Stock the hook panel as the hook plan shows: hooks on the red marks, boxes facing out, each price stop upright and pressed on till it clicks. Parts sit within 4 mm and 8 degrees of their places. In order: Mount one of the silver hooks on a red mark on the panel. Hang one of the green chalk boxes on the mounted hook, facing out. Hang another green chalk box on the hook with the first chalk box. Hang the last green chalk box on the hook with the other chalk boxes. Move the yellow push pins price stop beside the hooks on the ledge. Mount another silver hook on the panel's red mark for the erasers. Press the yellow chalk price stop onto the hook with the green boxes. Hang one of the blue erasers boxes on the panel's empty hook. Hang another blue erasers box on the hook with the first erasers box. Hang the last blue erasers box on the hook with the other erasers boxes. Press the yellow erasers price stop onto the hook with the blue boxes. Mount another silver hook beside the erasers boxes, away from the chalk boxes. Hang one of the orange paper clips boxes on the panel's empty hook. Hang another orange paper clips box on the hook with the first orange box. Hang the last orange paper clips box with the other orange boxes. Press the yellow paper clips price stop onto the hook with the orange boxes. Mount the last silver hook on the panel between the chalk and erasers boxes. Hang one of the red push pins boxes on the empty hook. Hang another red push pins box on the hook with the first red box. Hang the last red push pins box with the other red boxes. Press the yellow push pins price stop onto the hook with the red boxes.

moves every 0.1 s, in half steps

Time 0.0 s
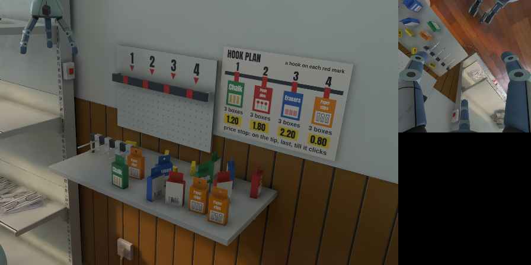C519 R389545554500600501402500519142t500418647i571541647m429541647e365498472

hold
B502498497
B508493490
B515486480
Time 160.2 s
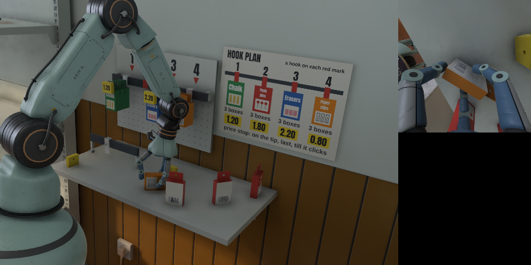C519 R474645543481598494597520511052t500455647i525512649m473513650e446514513

Rm499502498
Rm500501498
Ri500501499m501500498
hold
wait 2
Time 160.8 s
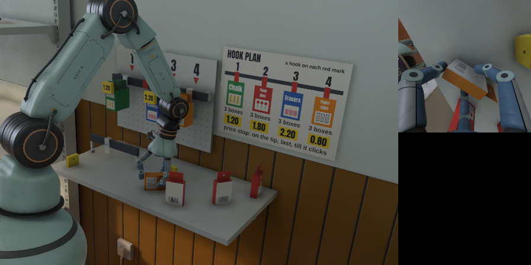C519 R474645543481598494597520511054t500455647i526515647m474515647e446514513

R502484500
R504468501
R506460501
R507456504
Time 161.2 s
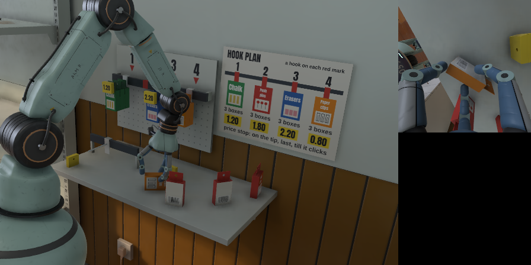C519 R475639543481598495597520511054t500455647i526515647m474515647e443512511

R507454504
R508456502
R506466501
R504474503
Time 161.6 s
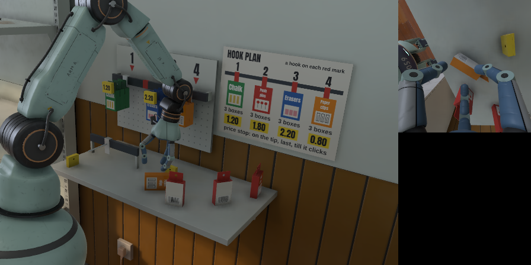C519 R476630543481598495597520511054t500455647i526515647m474515647e440509507

R502486500
hold
R500500500
hold
Rt500506500
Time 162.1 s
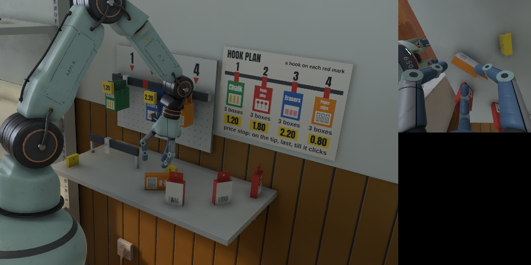C519 R477628543481598494597520511054t500455647i526515647m474515647e439508507

R504502501499498504500t500512500
R508502500500498510500t500512500
R516504499502496519500t500502500i497498499m503498499
R523506496503494525500t500506497i488493495m512494495
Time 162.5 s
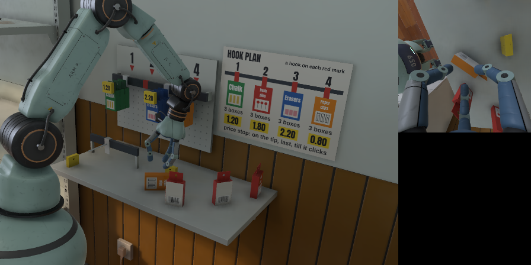C519 R479629543471596495595529514045t500465647i525514646m475514646e443511508

R527508497504494531500t500503500i501501500m499501500
R527510497504494533500
R527510499503494535500
R527512499503496535500
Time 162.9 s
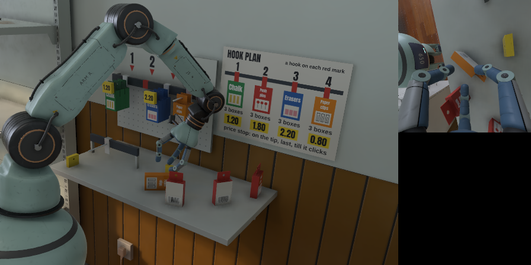C519 R484630543448585495584552519044t500469647i526515646m474515647e457521511

R525512499503496535500
R523514498501498535500
R518516500497500534500
R514518503493502535500
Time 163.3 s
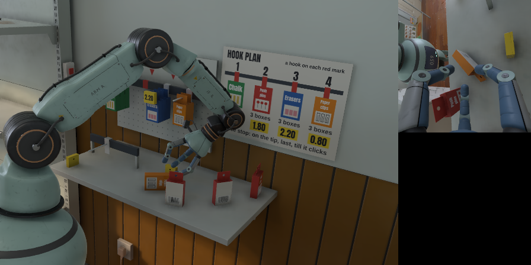C519 R488633543428569494567571519045t500469647i526515647m474515647e470535514

R507520505488502532500
R503522507484504529500
R497520506485504524500
R493516505487502516500
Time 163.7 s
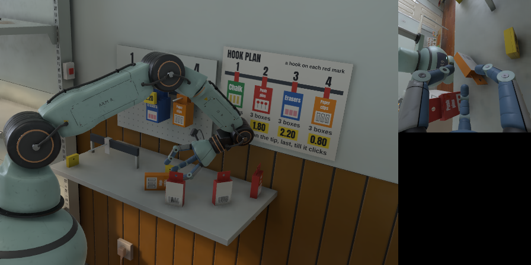C519 R488637544416553489552585509045t500469647i526515647m474515647e478551517

R493508503492502509500
R496504501495502505500
hold
R500502502500500500500
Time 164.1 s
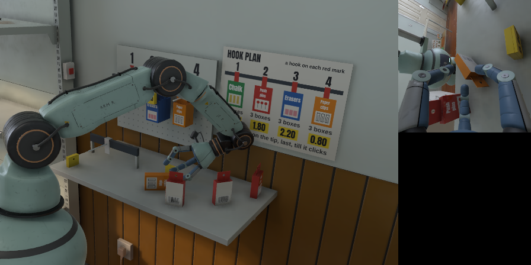C519 R487637544414550489549587506045t500469647i526515647m474515647e479555518

hold
R500500500
Rt500488500
Rt500486500
hold
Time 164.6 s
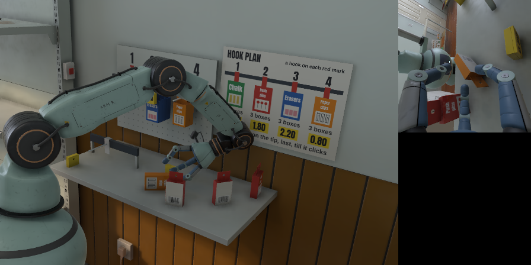C519 R487637544414550489550587506051t500460647i526515647m474515647e479555519

hold
hold
hold
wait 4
R486508497
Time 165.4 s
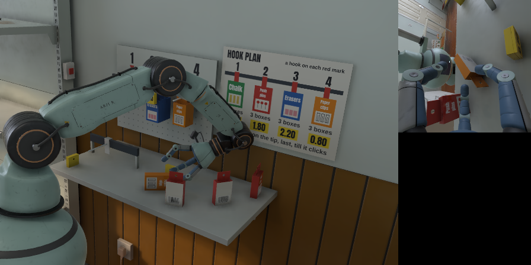C519 R487638544414550489550587506054t500455647i526515647m474515647e479555519

R473518495
R469520494502502500500
R469520494
R473518495
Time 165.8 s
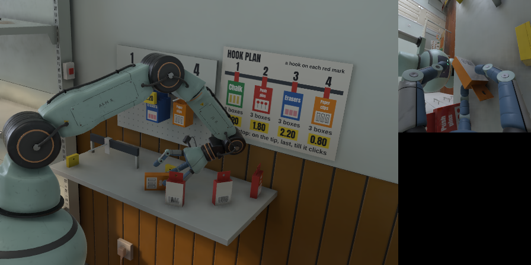C519 R480642543414550490549587507054t500455647i526515647m474515647e478552519

R476514497
R480510498
R484510499500500498500
R490506498
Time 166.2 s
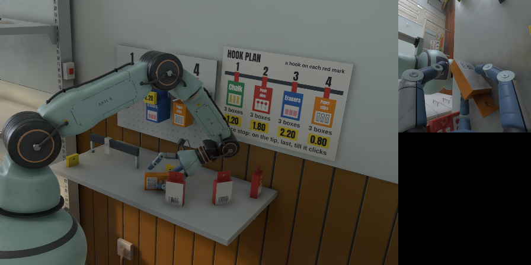C519 R476645542414550490550586507054t500455647i526515647m474515647e477551520

hold
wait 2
Ri494496502m506496502
hold
Ri494496502m506496502
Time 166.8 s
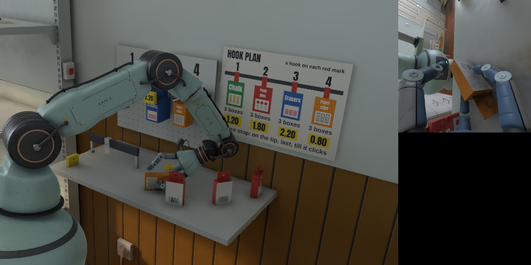C519 R476645542414551490550586507049t500455647i523513648m477513648e476551520

Ri493496501m507496501
Ri492496499m509495499
Ri491495498m510495498
Ri489494497m511494496
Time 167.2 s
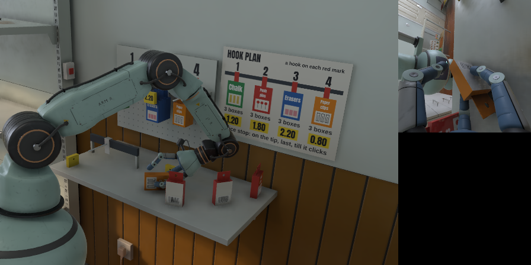C519 R476645542414551490550586507041t500455647i518509649m482509650e476551520

Ri489496497m511496496
hold
Ri490499497m511499497
hold
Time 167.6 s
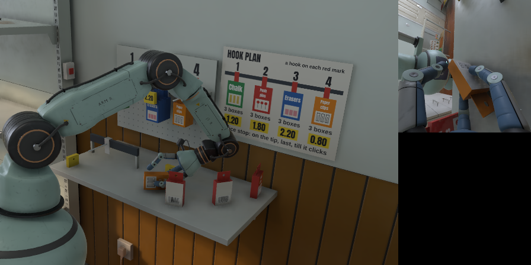C519 R476645542414551490550586507039t500455647i518507650m483507649e476551520

hold
R500486502
R498472502
R496468501498498498500
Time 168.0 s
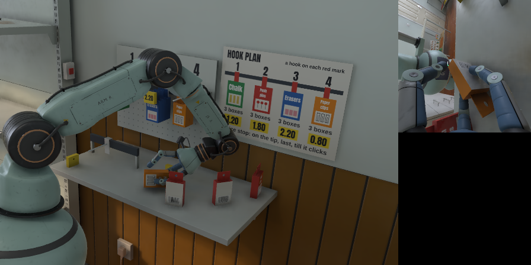C519 R476642542414551490550586507039t500455647i518508650m483507650e475549519

R496472499497498495500
R494478499495500485500
R492484498491504474500
R490486498488506467500
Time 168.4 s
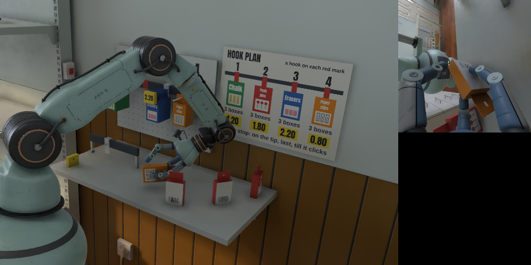C519 R475637542421560488560580503039t500455647i518508650m483507650e470540518

R490488498489506465500
R490490498489506463500
R490490498489508463500
R490490498489510463500
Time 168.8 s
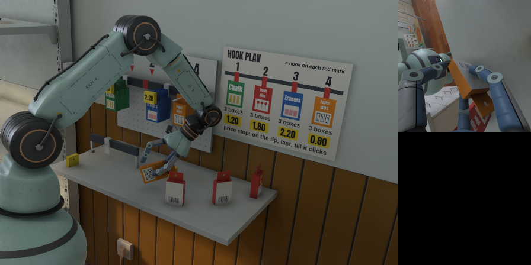C519 R473635542438578486579561493039t500455647i518508650m483507650e460526516

R490492500489510463500
R490492500489510463500
R488494500489510461500
R488496500491512462500
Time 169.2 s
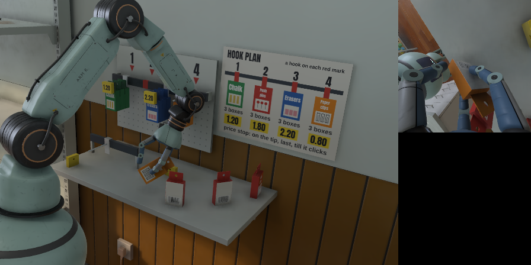C519 R471634542461590483591536482039t500455647i518508650m483507650e448516514

R488496500491512462500
R490498500493512462500
R490500500493512462500
R487502502493512462500
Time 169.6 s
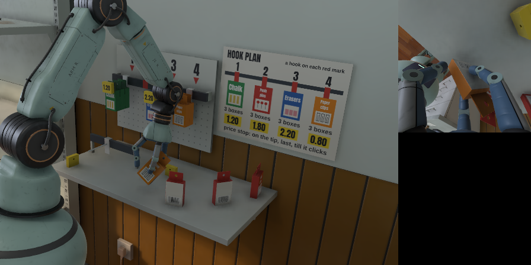C519 R470634541486597481596508472039t500455647i518508650m483507650e438510511

R487502502495512462500
R487504502495512462500
R489506502496514460500
R489508502498514461500
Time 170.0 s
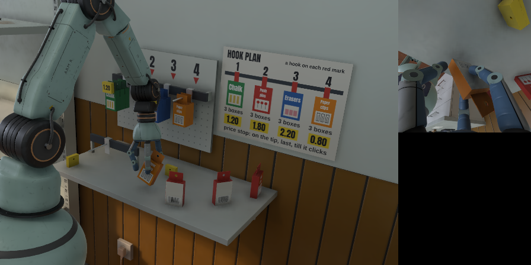C519 R468635542512597477591480463039t500455647i518508650m483507650e430507511

R487508502497512463500
R487508502499512463500
R489510502501510465500
R493508503501508474500
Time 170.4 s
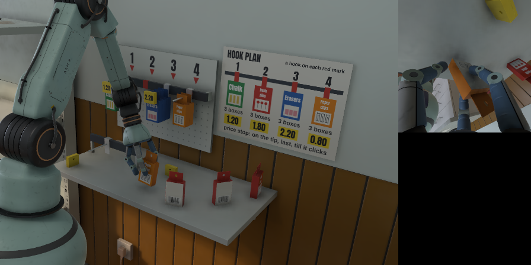C519 R466637542535590474579457456039t500455647i518508650m483507650e426507515

R496506501500506482500
R498502500500502490500
R500502500501500496500
R500500500500500498500
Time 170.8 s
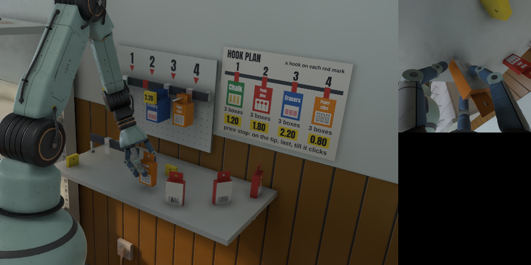C519 R466638542542587474574450454039t500455647i518508650m483507650e425508517

hold
hold
hold
R500504500
R500508500
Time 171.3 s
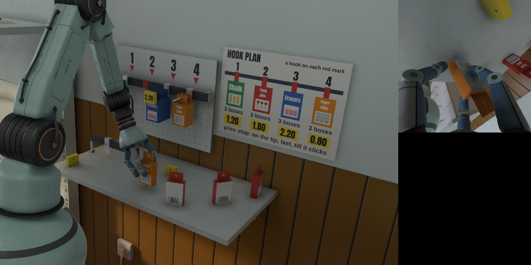C519 R465638542542587474573450454039t500455647i518508650m483507650e425509518

R500510498
R500510498500500498500
R502510498
R502512500
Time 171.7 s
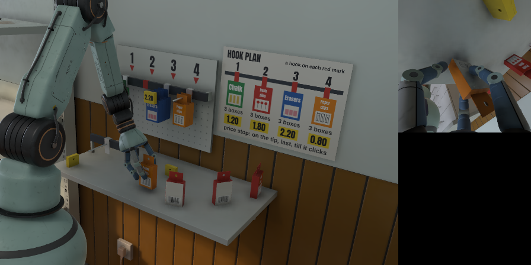C519 R466640542543586474573449454039t500455647i518508650m483507650e425510520

R500512500
R500510500500498498500
R500508498
R500506498500500500500
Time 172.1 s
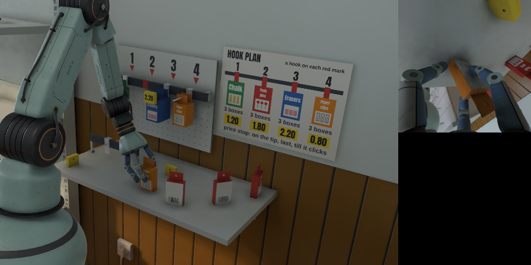C519 R466643542544586474573449454039t500455647i518508650m483507650e426511521

R500506500
R500506502
R500506500
R500500500
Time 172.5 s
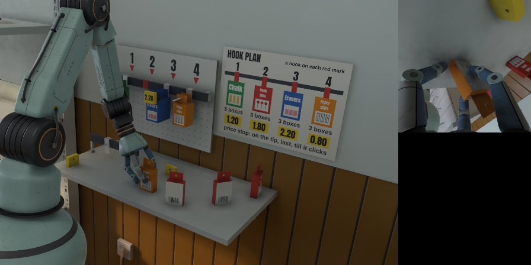C519 R466644542544586474573449454039t500455647i518508650m483508650e426512522

hold
hold
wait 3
Ri508505500m492505500
Ri507504499m493504499
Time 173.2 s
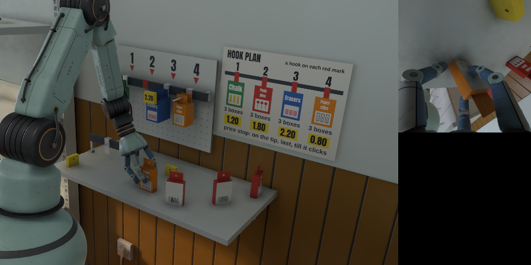C519 R466644542544586474573449454043t500455647i520510650m481509650e426512522

hold
Ri506504499m494504499
Ri503503499m497503499
Ri501502499m498503499
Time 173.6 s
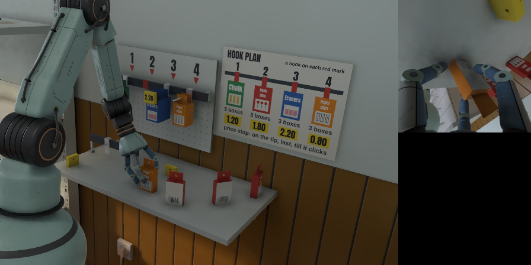C519 R466644542544586474573449454053t500455647i526514648m474514648e426512522

Ri500501499m499502499
Ri500501499m500501499
Ri500501499
Rm500500499
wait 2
R495486503
R489472506
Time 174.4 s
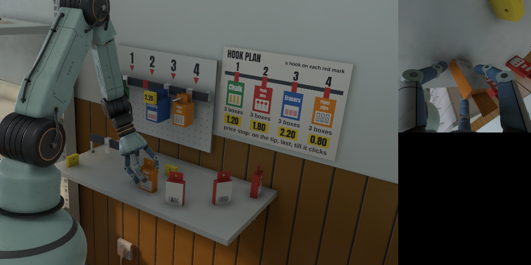C519 R465643542544586474573449454053t500455647i526515647m474515647e426511521

R484462509
R484460509
R484458511
R484460509
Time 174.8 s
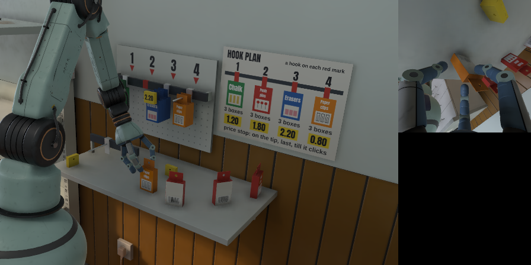C519 R462634544544586474573449454053t500455647i526515647m474515647e422507515

R486468507
R491478506
R497488504
hold
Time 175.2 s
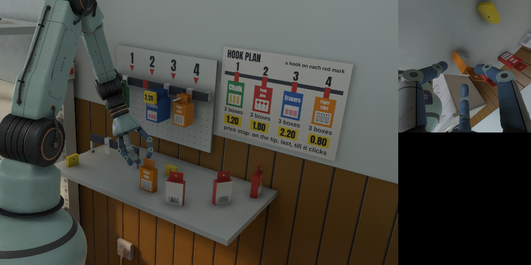C519 R460629545544586474573449454053t500455647i526515647m474515647e420505512

R500500500
hold
Rt500506500i494497500m505497500
R498490500499492506500t500512500i489494500m511494500
R496480499497482514500t500512500i489494500
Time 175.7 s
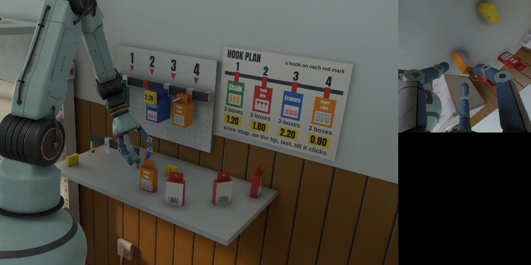C519 R460628546543587475575450456043t500461647i522513647m478513647e420504511

R498470498497470526500t500513500i494497500m505497500
R503464496497458534500t500513500i497498500m504498500
R510466492499448536500t500513500m502499500
R516474489501444539500t500503499i496497498m504498498
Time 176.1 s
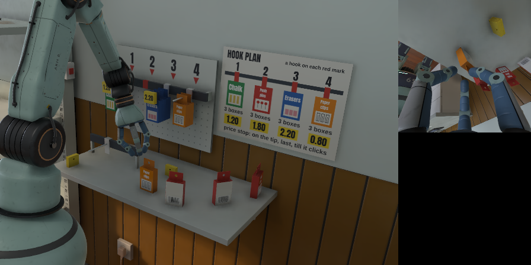C519 R460621545529594484593468482022t500477647i515509647m485509647e418499499

R523482488503442537500t500508496i488493493m512493493
R527488489507438536500t500503499i496498498m504498499
R527492487512438533500t500510497i491495495m509495496
R527496485514438531500t500514495i487492492m513492492
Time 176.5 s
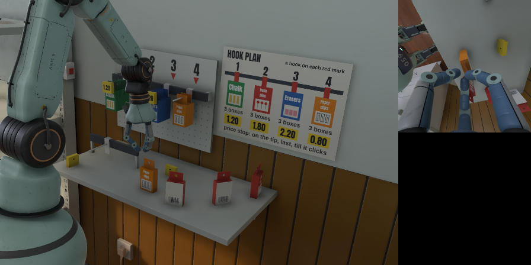C519 R465618542508600497597493524007t500484645i508505643m492505644e419498493

R529498485517436528500t500500502i507504503m494504503
R531500486519436526500m492506504
R529500485522440523500
R527502487524444521500
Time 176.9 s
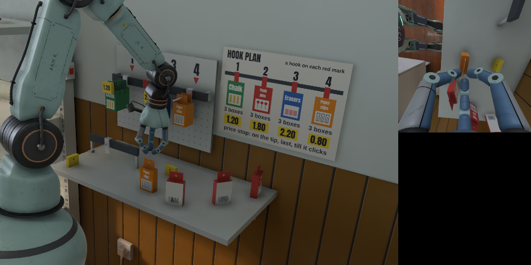C519 R470618539487599510576504565014t500484646i513507646m488507646e426499494

R523504488523452517500
R518504491518464512500
R509504496511478506500
R502502498506488503500
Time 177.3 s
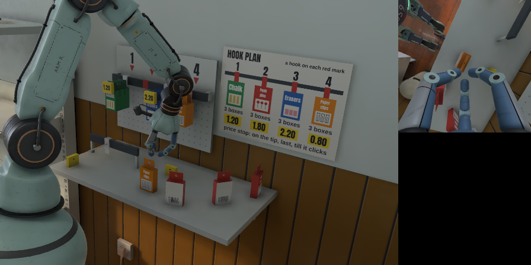C519 R474618538474595518556500583016t500484647i514508646m486508646e433502496

hold
R500500498
hold
hold
R500512500
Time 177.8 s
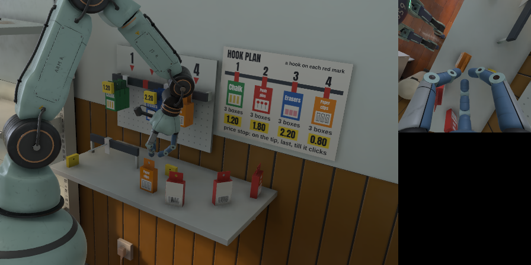C519 R474619537473595518554500584016t500484647i514508646m486508646e433502496

R500522500500498500500
R497530504
R495532505
R493524503
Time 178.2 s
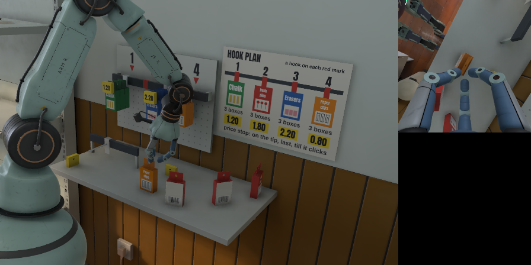C519 R473625538472595517553500585016t500484647i514508646m486508646e437504498

R495516503
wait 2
R500500500
hold
Rt500505500i497498500m504498500
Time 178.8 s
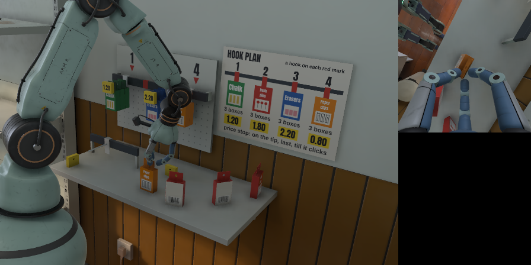C519 R473627538473595517553500585016t500484647i514508646m486508646e438504499

hold
Rt500505500i496498500m504497500
Rt500505500i496498500m504497500
Rt500505500i496498500m504497500
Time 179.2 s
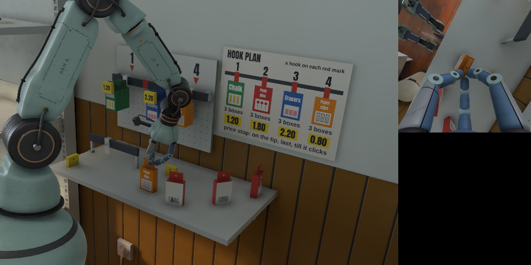C519 R473627538473595517553500585006t500490647i511506646m490506647e438504499

Rt500501500i496498500m505497500
Ri496497500m500500499
Ri495497500m499500499
Rt500503499i499499499m502498499
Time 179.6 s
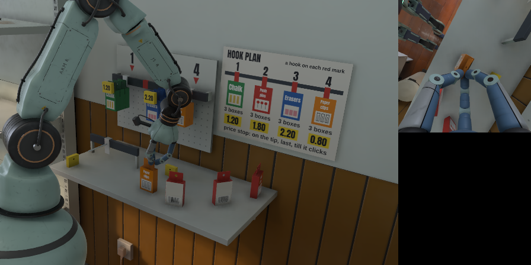C519 R473627538473595517553500585003t500489647i507505647m491505647e438504499

Rt500507497i495496496m508495497
Rt500511494i490493492m513492493
Rt500513493i487491490m515491490
R500498500i487492491m513491491
